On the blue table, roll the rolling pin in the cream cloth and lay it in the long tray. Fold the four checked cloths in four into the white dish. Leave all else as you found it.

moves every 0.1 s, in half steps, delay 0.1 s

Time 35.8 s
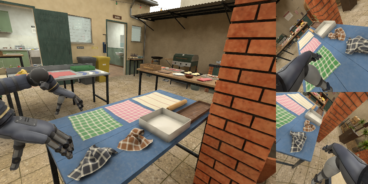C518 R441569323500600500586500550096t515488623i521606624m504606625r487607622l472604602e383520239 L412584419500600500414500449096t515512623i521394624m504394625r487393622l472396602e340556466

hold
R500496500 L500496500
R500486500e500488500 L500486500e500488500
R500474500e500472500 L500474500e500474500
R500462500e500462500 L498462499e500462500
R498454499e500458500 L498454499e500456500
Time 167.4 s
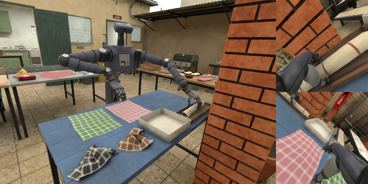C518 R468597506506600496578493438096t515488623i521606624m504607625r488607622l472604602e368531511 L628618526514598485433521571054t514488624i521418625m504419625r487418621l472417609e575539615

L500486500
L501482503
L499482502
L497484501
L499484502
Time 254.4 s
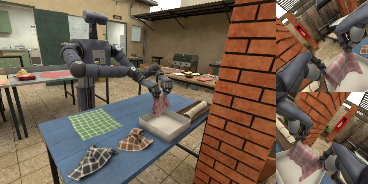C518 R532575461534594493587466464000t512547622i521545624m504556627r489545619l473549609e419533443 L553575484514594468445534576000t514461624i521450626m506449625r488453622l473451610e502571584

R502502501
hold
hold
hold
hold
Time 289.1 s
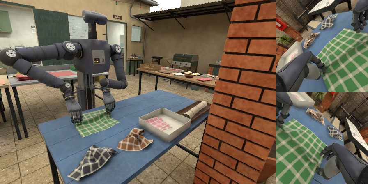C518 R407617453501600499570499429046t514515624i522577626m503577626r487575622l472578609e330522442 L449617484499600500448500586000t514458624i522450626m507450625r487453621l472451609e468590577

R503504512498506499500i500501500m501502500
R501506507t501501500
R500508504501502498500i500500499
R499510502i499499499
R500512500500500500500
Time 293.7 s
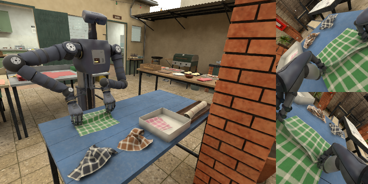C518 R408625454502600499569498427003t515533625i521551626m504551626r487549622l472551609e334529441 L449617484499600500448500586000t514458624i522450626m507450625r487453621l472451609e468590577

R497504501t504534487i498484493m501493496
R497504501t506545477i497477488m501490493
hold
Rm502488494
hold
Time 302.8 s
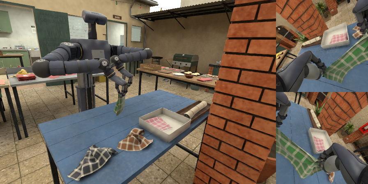C518 R479576467502600500600498499000t516540624i522552626m501551625r487547622l472549609e383531430 L485576520499600500402499522000t516458624i522448626m507451625r487453621l472451609e523514573

R551502534 L547500537e519492569
R548500531 L544500534e515492567
R544500529 L542502533500498500500e511494566
R542502529500498500500 L540502530e507492560
R541502526 L540502528
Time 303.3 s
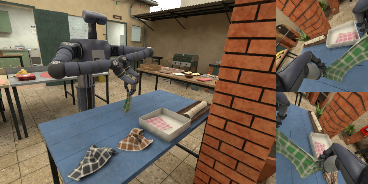C518 R492576476501600500600499500000t516540624i522552626m501551625r487547622l472549609e399534434 L497576529499600499402499521000t516458624i522448626m507451625r487453621l472451609e527512591

R540502523 L539502525501498498500
R538504523 L537504525
R537504520501498498500 L536504522
R533504519 L534504521500498500500
R532504516 L532504518
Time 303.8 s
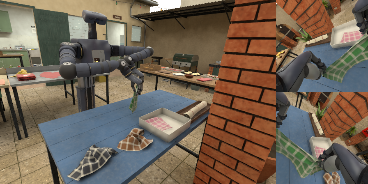C518 R504577483502600501600498501000t516540624i522552626m501551625r487547622l472549609e410535439 L508577535499600499402499519000t516458624i522448626m507451625r487453621l472451609e527512605

R531504513498498499500 L530504517
R529506512 L531506515
R528506512 L529506514500498500500
R527508509 L526506511
R525508508500498500500 L524508510
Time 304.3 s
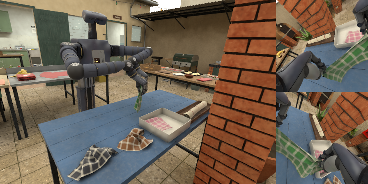C518 R512579486502600500600498502000t516540624i522553626m501551625r487547622l472549609e418536443 L515579539499600499402499519000t516457624i522448626m507451625r487453621l472451609e526512614

R524508506 L525508508501498498500
R522510505 L523510508e498496514
R519518501 L520516504
R518526499501500498500 L519524501501498498500
R512532498500500496500 L513532499
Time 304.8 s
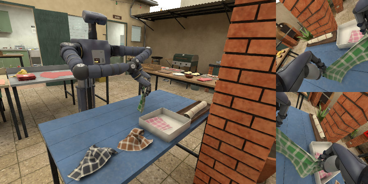C518 R518583488502600500600498503000t516540624i522553626m501551625r487547622l472549609e422538447 L521583540500600500402500518000t516457624i522448626m507451625r487453621l472451609e526513617

R503536497 L504536500500500496500
R484532497500500496500 L487532501
R466524499500500496500e469514485 L467526501500500496500
R454520500500500496500e461510479 L455520503
R452520501500498496500 L451520503500500496500
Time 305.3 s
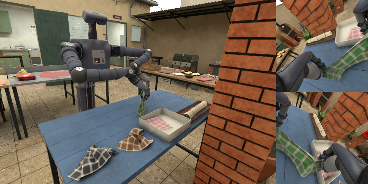C518 R513591488506600500600494503000t516540624i522553626m501551625r487547622l472549609e416543445 L516591540503600499402503518000t516458624i522448626m507451625r487453621l472451609e526518613

R454524500500500496500 L455524503500500496500
R459526500 L461526501502500496500
R463526500501500498500 L464526502502500496500e502522464
R463526500499498497500 L464526502e501522468
R461528501500500496500 L464526502499500497500e498526469
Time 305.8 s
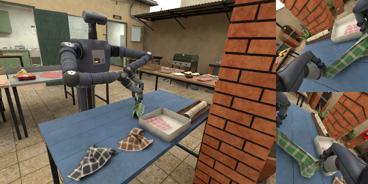C518 R501598488510600499599490504000t516540624i522553626m501551625r487547622l472549609e407548442 L504598541507600499402507518000t516458624i522448626m507451625r487453621l472451609e527525604

R461528499 L464528504500498496500
R463530500501500498500 L464530502
R465528500499498497500 L467530501501500498500
R465528500500500496500 L466528503500500496500
R464528502500500496500 L465528505
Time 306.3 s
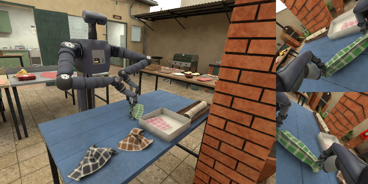C518 R493605489513599500599487503000t516540624i522553626m501551625r487547622l472549609e397553441 L496605542510599499402510517000t516458624i522448626m507451625r487453621l472451609e525535595

R465530500 L466530503501500498500
R465530500499500497500 L467530501502500496500
R468532499500500496500 L469532502500500496500e484534467
R468532499 L468532504
R468530499499500497500 L468530504502500496500
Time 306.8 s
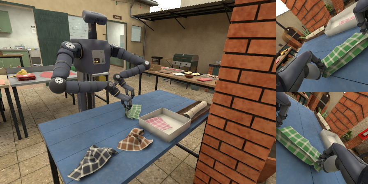C518 R483614489516599499599484504000t516540624i522553626m501551625r487547622l472549609e387558442 L487614542513599498402513518000t516458624i522448626m507451625r487453621l472451609e520545587

R467530501499500497500 L468530504502500496500
R465530500501500498500 L468530504
R467530501e471506501 L469530502
R472524499 L473524502e483524480
R478518500 L480518502e487514479
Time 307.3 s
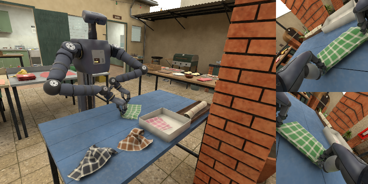C518 R474622490517598499598483504000t516540624i522553626m501551625r487547622l472549609e379561443 L478622543515599499403515518000t516458624i522448626m507451625r487453621l472451609e515554581

R486512498 L486512503500500500500e492506483
R492508499 L490508502e494504489
Le496502494
hold
R501500498 L502502501
